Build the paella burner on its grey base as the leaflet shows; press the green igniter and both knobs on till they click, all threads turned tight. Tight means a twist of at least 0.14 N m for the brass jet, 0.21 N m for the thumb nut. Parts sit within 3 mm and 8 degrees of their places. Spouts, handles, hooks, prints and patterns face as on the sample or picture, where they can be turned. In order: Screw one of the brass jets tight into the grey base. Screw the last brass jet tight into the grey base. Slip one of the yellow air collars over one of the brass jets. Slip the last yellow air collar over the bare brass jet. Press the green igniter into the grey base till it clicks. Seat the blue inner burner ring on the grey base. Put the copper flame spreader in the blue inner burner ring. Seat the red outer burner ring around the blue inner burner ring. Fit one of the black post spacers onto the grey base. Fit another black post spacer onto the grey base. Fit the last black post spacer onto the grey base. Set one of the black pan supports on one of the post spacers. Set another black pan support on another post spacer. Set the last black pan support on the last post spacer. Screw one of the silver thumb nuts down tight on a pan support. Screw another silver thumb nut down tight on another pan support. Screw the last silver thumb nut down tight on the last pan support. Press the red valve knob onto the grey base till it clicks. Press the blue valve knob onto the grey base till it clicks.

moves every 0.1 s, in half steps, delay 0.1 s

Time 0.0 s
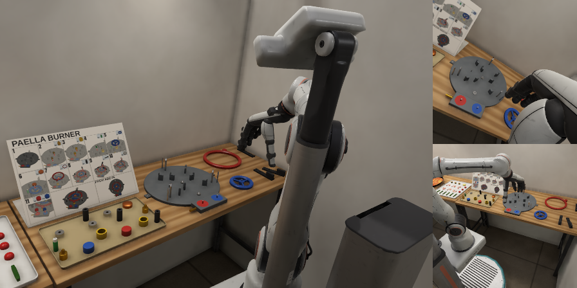C523 R552616522500600500443500582136t521485675i530648677m506649678r482650673l460647646e555554396

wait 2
Ri501500500m501500500r500485502l500497502
Ri503500500m502500500r501441491l502469509
Ri503500500m503500500r502416458l509424494
Rr503430424l511414454
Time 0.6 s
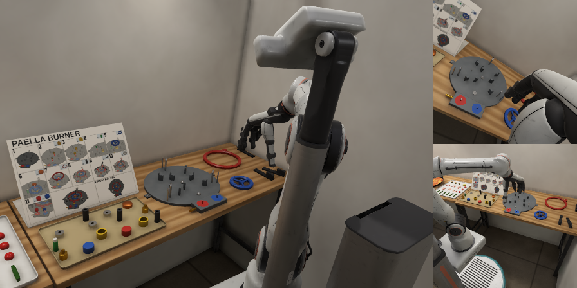C523 R552616522500600500443500582136t521485675i532648677m507649678r483608670l462626654e555554396

Rr501468434l507445436
Rr501494466l501486451
Ri501500500r501500492l499502478
Rr501500497l500502493
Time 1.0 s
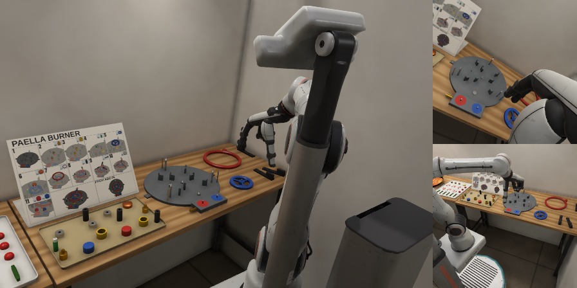C523 R552616522500600500443500582136t521484675i533648677m509649678r485556596l469555591e555554396

Rl501501496 B502497500
Rl501500498 B507489500
B514477500
B520466500
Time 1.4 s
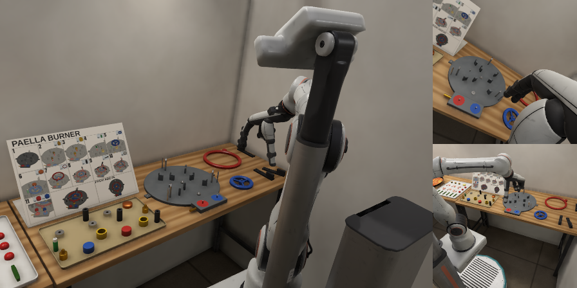C523 R554616526500600501443499582136t521484675i534648677m509649678r486557594l469556585e557554401

B526457500
B529451500
B531447500
B532445500
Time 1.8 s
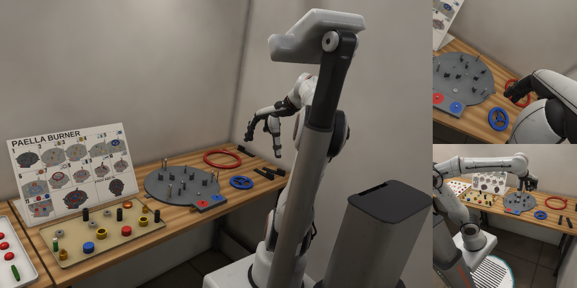C523 R563616545500600500443500582136t521484675i534648677m509649678r486557594l470555585e564554417

B532446500
B530451500
B526457500
B521466500
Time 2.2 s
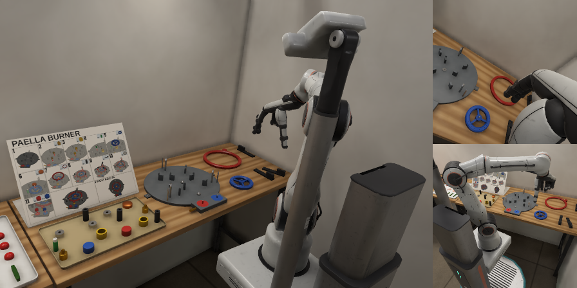C523 R573616569500600500443500582136t521484675i534648677m509649678r486557594l470555585e575554441

B514476500
B508487501
hold
hold
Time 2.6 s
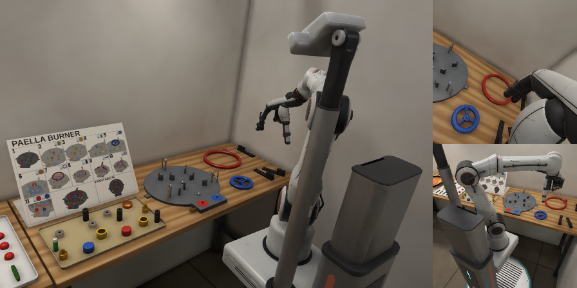C523 R578616579500600500442500582136t521484675i534648677m509649678r486557594l470555585e580554454

hold
hold
hold
R490500501t500505501i500492501m500494500
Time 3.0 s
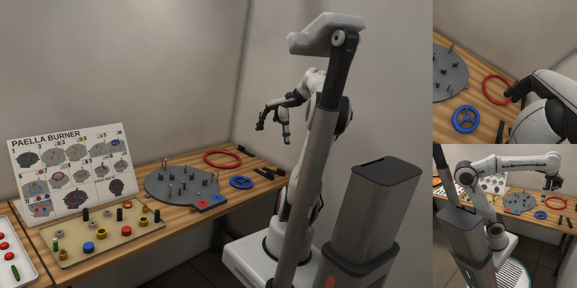C523 R577616578500600500442500582136t521484675i534648677m509649678r486557594l470555585e580554453

R476502502500498500500t500511501i500486501m500489500
R456506502t500511501i500486500m500488500
R436510504500496500500t500513500i500489500m500488500
R416512504t500512500i500488500m500488500
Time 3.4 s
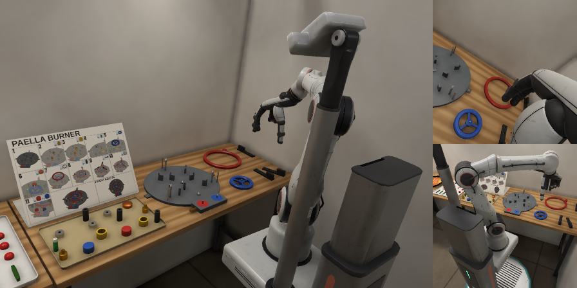C523 R568618579500600500441500581115t522497677i534632678m509636678r486557594l470555585e583554453

R404514501500494500500t500512500i500487500m500488500
R399514495502494502500t500513500i500488500m500488500
R397514491502494502500t500512500i500488500m500488500
R398516485502494502500t500511500i500488500m500488500
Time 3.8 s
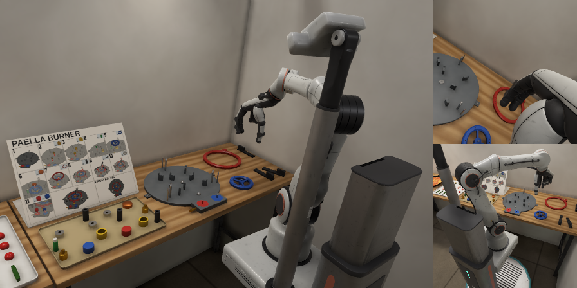C523 R547621579501600499438501578083t521514677i534616678m509620678r486557594l470555585e589554455

R400516481502492502500t500510500i500488500m500488500
R399518473500492504500t500510500i500488500m500488500
R403518469500492504500t500510500i500488500m500488500
R406520462500492504500t500509500i500495500m500488500
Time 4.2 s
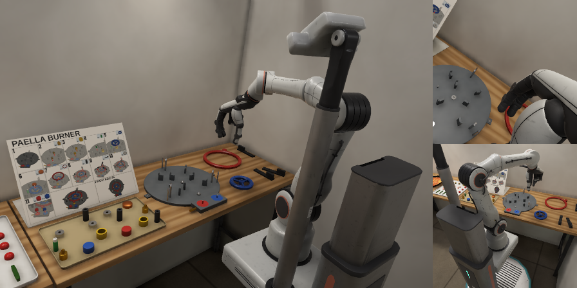C523 R528624574501600499434501575058t521525677i534602678m509606678r486557594l470555585e593553458

R408518458500492504500t500510500i500496500m500495500
R409520452500492504500t500508500i500498500m500495500
R411520448500492502500t501510498i499492499m500494498r500501499l501500498
R416520443500492502500t499500500i500499500m500498500r500501500l501500499
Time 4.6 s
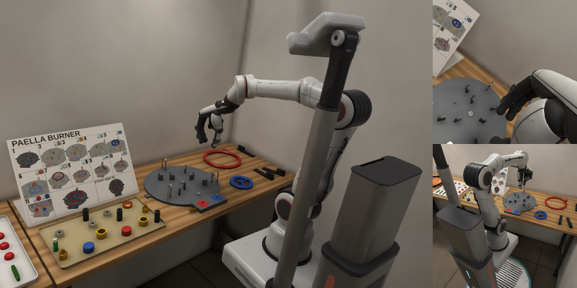C523 R507629565501600500430501571040t522536677i534596678m509597678r486557593l470555585e596552463

R418520437500492504500t500505499i500498499m500497499
R424520435500492504500t501518496i499492498m500492498r500500497l500500497
R427520430500492502500t500500501i500502500m500501500r500500501l500500501
R429520426498492502500l500500501
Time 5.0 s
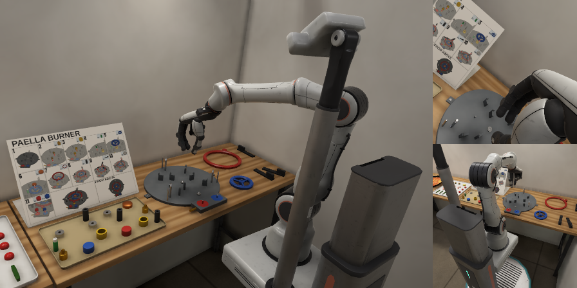C523 R488634550501600501425500567019t522549674i533589677m509590676r486557592l470556583e596552469

R431520426498492502500
R431520424498492502500
R433520424498492502500
R433522424498492502500
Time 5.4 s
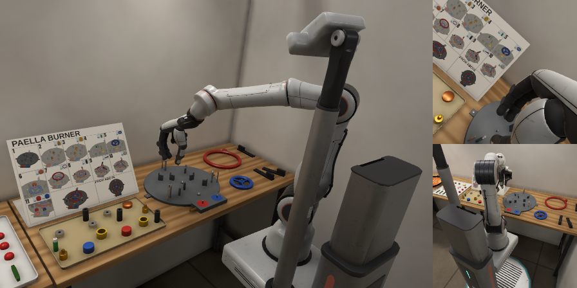C523 R472639534501600501422501562036t521538677i534596678m509595677r486557594l470556585e592551474

R435520428498492502500
R442518435498492502500
R453514448498494502500
R468508463
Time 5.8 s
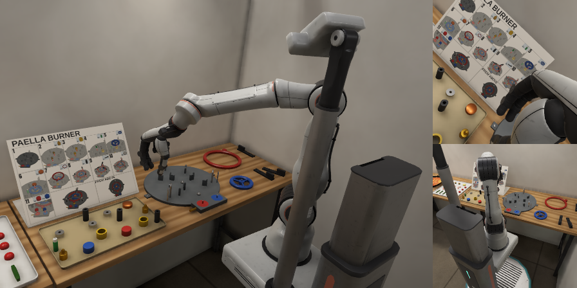C523 R459643520501600501419501558036t521538677i534596678m509595677r486557594l470556585e585550478

R482504478498498502500
R493500493
hold
hold
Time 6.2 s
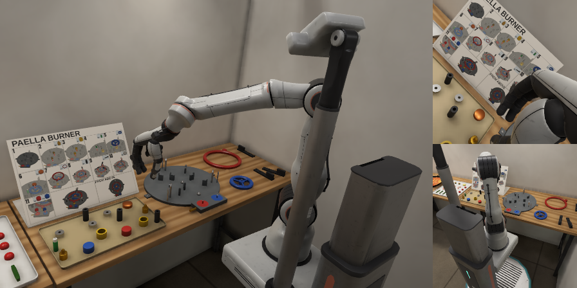C523 R456643517501600500418500557036t521538677i534596678m509595677r486557594l470556585e583550478

hold
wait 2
R504498500
hold
hold
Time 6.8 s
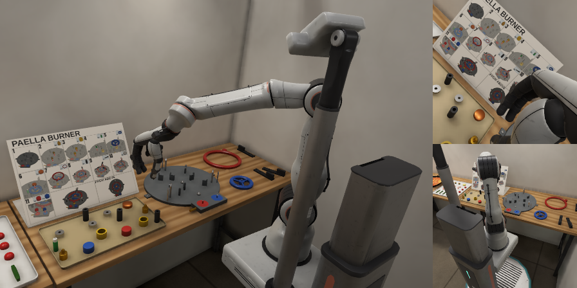C523 R457643517500600500418500557036t521538677i534596678m509595677r486557594l470556585e583550478

hold
R502502502
R502512502e502514500
R504528500e502532500
R504542500e502542500
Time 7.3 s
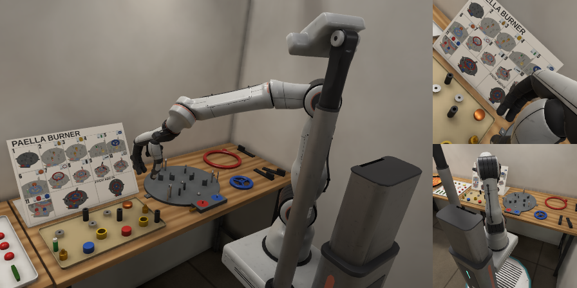C523 R457645517500600500418500557036t521538677i534596678m509595677r486557594l470556585e583551478

R502550500e498542500
R502550502e498542500
R502542502e500540500
R502536500e502540500
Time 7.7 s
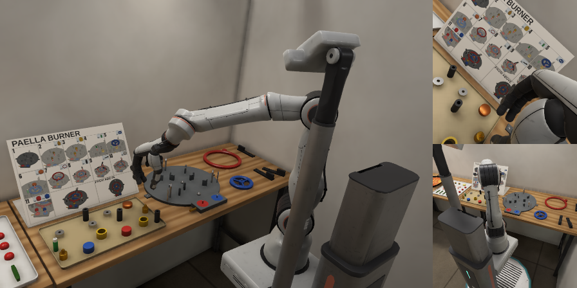C523 R457655517500600500418501557036t521538677i534596678m509595677r486557594l470556585e583561478

R502538500e502542500
R502538500e502542500
R502542502e500542500
R502540500e500542500
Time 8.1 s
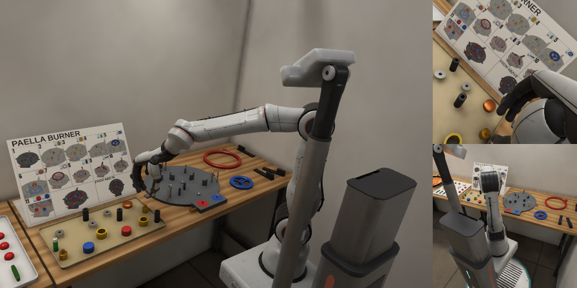C523 R457665517500600500418500557036t521538677i534596678m509595677r486557594l470556585e583572478

R502532500e504542500
R502516500e504532500
hold
hold
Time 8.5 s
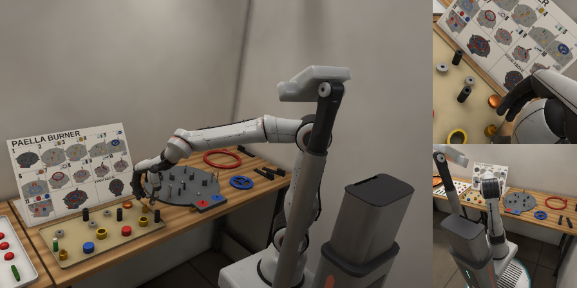C523 R457671517500600500418500557036t521538677i534596678m509595677r486557594l470556585e583578478

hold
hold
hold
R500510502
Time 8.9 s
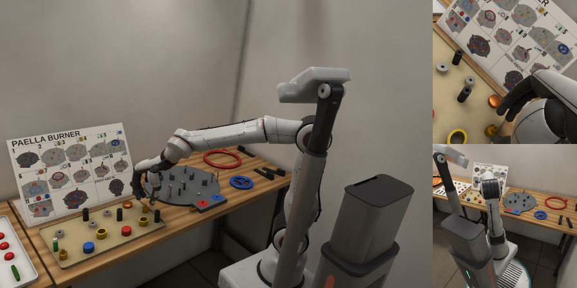C523 R457671517500600500418500557036t521538677i534596678m509595677r486557594l470556585e583578478

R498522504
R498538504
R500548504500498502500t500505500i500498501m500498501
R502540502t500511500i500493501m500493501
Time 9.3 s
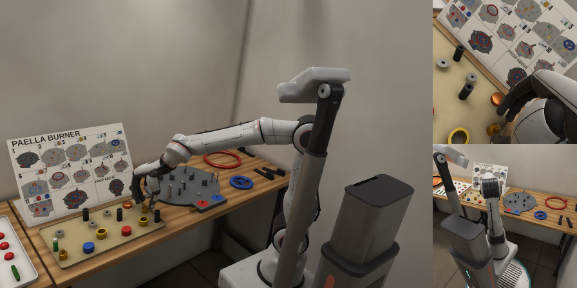C523 R456679517500600500418500557035t521539677i534595678m509595678r486557594l470556585e580578479

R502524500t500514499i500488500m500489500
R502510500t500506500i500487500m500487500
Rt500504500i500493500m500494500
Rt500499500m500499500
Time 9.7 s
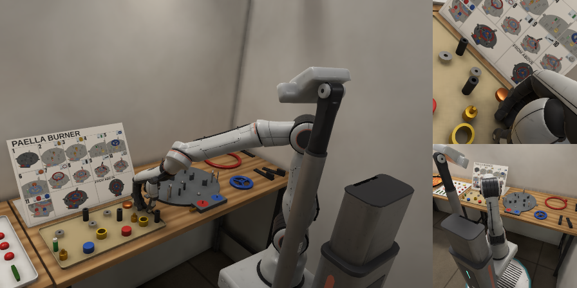C523 R456682517500600500418500557011t521550677i534582679m509582678r486557594l470556585e579578479

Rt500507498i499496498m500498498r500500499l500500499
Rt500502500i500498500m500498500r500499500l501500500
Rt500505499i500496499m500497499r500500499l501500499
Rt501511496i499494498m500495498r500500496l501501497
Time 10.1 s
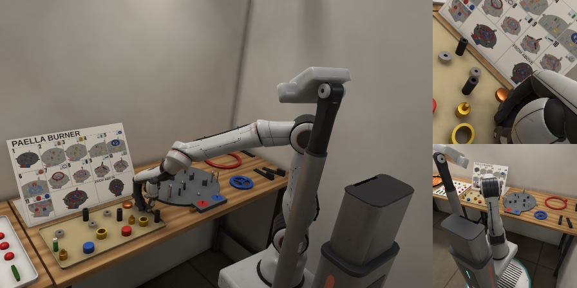C523 R456682517500600500418500557005t521554676i533580678m509581678r486557594l470556584e579578479

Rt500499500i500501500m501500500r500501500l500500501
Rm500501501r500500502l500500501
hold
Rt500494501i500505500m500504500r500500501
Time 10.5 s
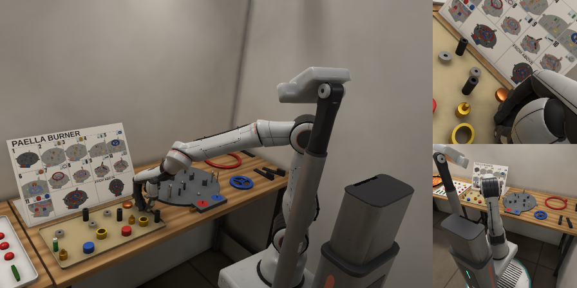C523 R456682517500600500418500557004t521554676i533580678m509580677r486557594l470556584e579578479

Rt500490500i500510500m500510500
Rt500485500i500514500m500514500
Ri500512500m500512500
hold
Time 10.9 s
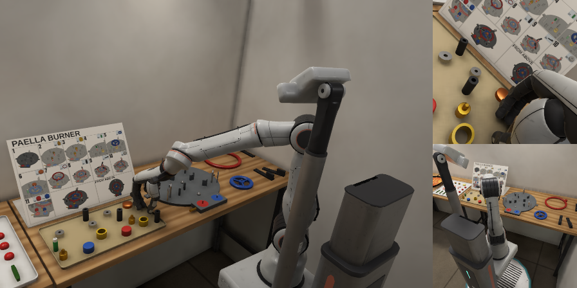C523 R456682517500600500418500557029t521542676i533591678m509592677r486557594l470556584e579578479

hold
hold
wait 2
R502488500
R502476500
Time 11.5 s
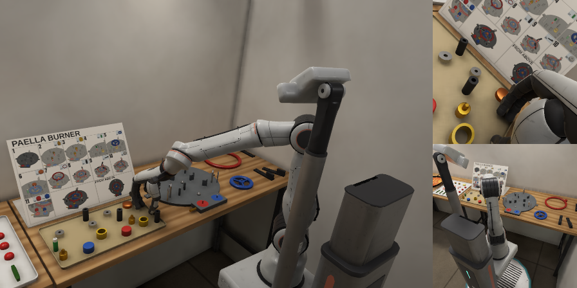C523 R456682517500600500418500557037t521538676i533596678m509596677r486557594l470556584e579578479

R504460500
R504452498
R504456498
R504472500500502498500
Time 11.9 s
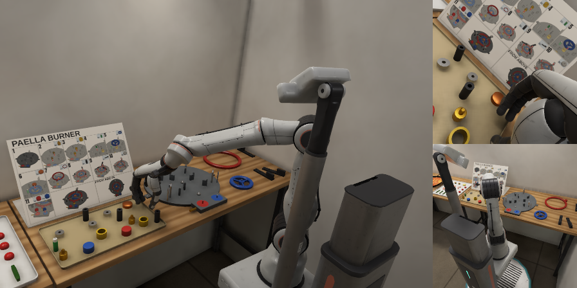C523 R456675517499600500418499557037t521538676i533596678m509596677r486557594l470556584e582578478

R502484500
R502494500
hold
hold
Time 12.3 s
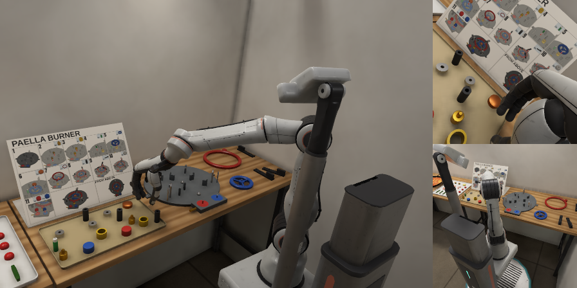C523 R457671517500600500418500557037t521538676i533596678m509596677r486557594l470556584e583578478

R502490500
R500482498500502500500
R495484488500510500500
R490492479500518500500
R487498471500526500500
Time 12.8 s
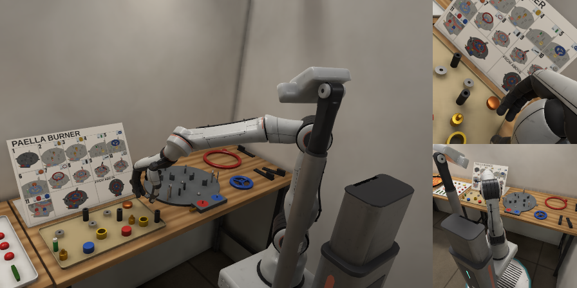C523 R456669516500600500420500560037t521538676i533596678m509596677r486557594l470556584e583578478

R485498465500532500500
R483498463500534500500
R480500462502534500500
R482500461502534500500
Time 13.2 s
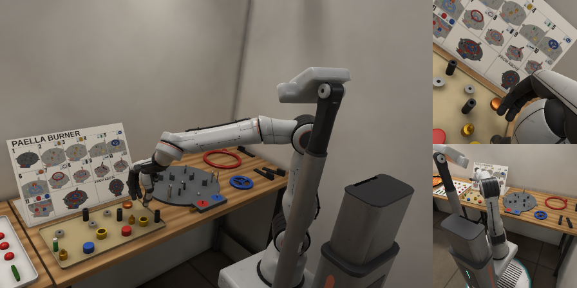C523 R452668508500600500438500579037t521538676i533596678m509596677r486557594l470556584e576579478

R483500463500532500500
R485500469500528500500
R490502475500522500500
R495508484498514500500
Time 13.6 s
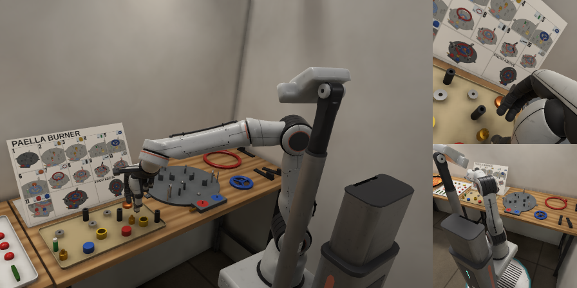C523 R449668501500600501456499590037t521538676i533596678m509596677r486557594l470556584e569580477

R497514494
R500510498
R502504500500500498500
hold
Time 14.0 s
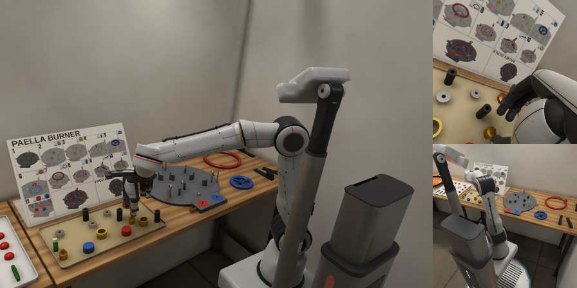C523 R447671499500600500462500592037t521538676i533596678m509596677r486557594l470556584e565580476

hold
R502510502
R502522502
R502540502
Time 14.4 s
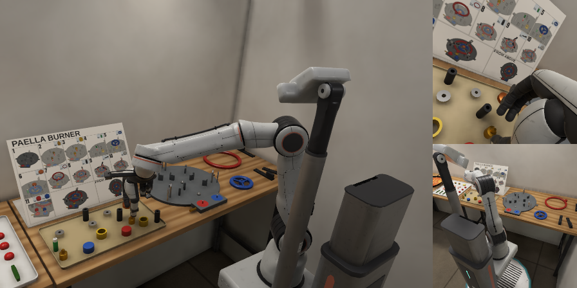C523 R447672499500600500462500593037t521538676i533596678m509596677r486557594l470556584e565581476

R502546502t500502500i500498500m500498500
R504542502t500508500i500493500m500493500
R502526502t500511500i500489500m500489500
R502512500t500510500i500489500m500489500
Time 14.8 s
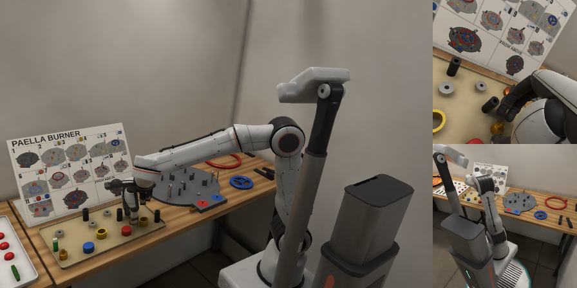C523 R448682499501600500462500593028t521542676i533591678m509591677r486557594l470556584e562581476

R502502500m500494500
Rt501503499i500499499m500500499r500500499l500500499
Rt502511496i499496498m500497498r500500496l500500496
Rt502519493i498492496m499493496l501500496
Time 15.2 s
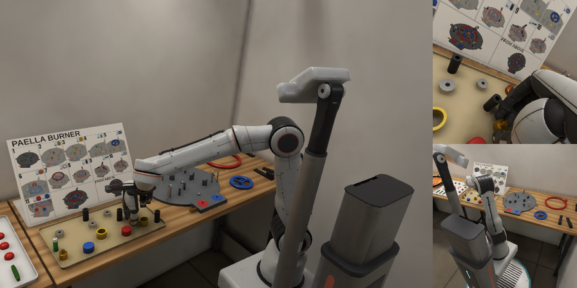C523 R448682499500600500462500593016t521547677i534585678m509584677r486557594l470556584e562581476

Ri498490497r500500496l501501496
Rt502517495i498488497m500492497r500500496l501501496
Ri498488496r500500496
Rr500501496l500501497
